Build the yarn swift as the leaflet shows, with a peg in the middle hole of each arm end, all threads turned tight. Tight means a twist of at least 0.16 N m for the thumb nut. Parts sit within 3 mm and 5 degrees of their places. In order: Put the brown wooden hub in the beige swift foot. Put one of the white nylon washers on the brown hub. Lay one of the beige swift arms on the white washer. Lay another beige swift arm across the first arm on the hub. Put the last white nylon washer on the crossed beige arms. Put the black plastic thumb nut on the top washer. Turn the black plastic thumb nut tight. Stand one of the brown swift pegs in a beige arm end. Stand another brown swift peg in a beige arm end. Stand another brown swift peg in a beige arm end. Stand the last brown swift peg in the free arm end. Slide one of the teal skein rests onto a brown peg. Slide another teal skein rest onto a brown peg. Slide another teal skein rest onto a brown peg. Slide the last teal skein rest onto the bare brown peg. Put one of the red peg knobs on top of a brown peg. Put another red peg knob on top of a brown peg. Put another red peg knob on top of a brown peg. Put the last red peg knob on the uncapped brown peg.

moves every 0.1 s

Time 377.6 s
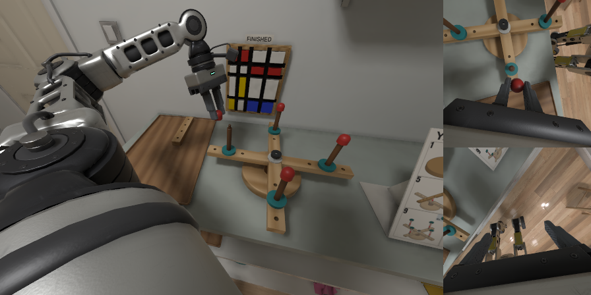C541 R591552248500600500565500424110e609508179 L500558354528594480441500419026e422528334 E549541

L513501503
L505503502
hold
hold
hold
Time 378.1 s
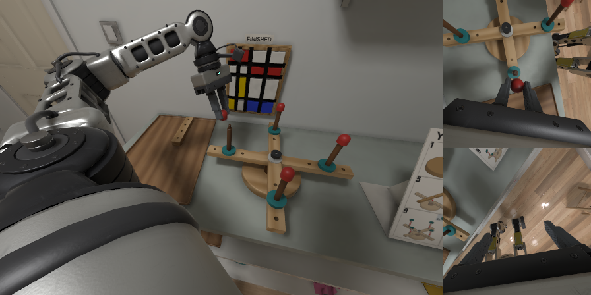C541 R591552248500600500565500424110e609508179 L502558355528594480442500419026e425528336 E549541

L502501499
L506501498
L509502497
L510503496
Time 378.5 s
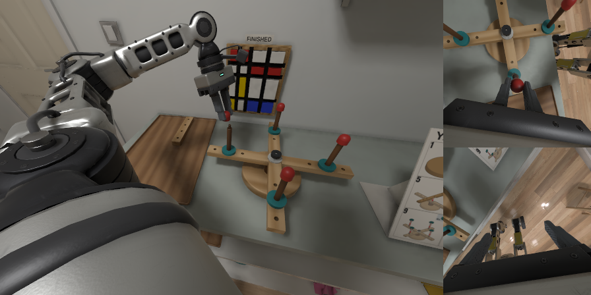C541 R591552248500600500565500424110e609508179 L505559354528594480442500419026e427529337 E549541

L509504497
L507504498
L504504498
L502504499
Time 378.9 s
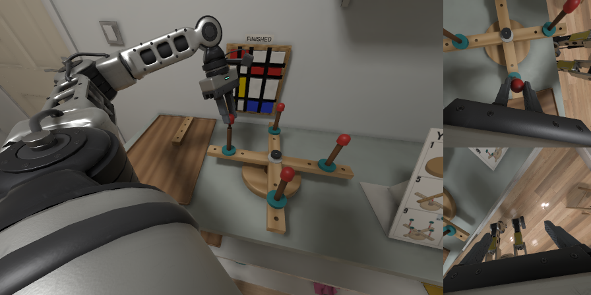C541 R590552248500600500565500424110e609508179 L508561353528594480441500419026e428529338 E549541

L500506500
L500508500
L500508500
L500507500
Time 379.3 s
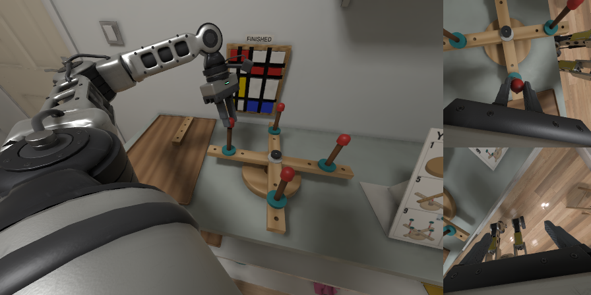C541 R591552248500600500565500424110e609508179 L508564353528594480442500419026e428529337 E549541

L500506500
L500505500
L500503500
hold
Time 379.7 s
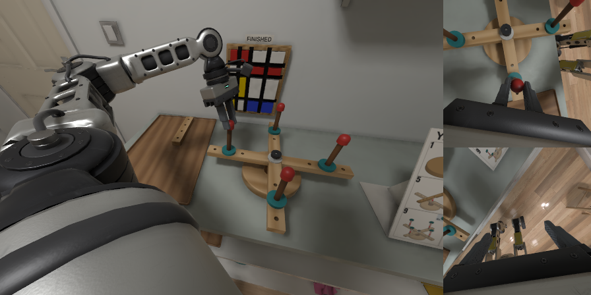C541 R591552248500600500565500424110e609508179 L508566353528594480442500419026e427529337 E549541

hold
L500500500500500500516
hold
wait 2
L500499500
